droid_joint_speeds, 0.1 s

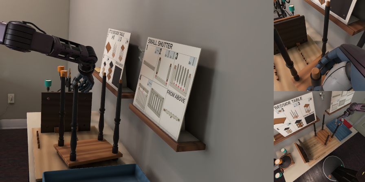R joints 89 56 -103 81 131 -58 -14, 495 -191 401, -48 35 -80, 77 60 -20, 30, tips 12 18 104, 17 61 105, 3 60 105, -10 61 102, -23 62 92. Torso joints 900. Base. Camera 271 -1473 707, 36 91 -23, 93 -35 9

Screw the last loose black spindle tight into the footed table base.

[0.01, -0.07, -0.01, -0.08, -0.03, -0.10, -0.05, 0.63, 0.000, 0.000, 0.000, 0.000, 0.000, 0.000, 0.000, 0.000, 0.000, 0.000, 0.000, 0.000, 0.000, 0.000, 0.000, 0.000, 0.000, 0.000, 0.00]
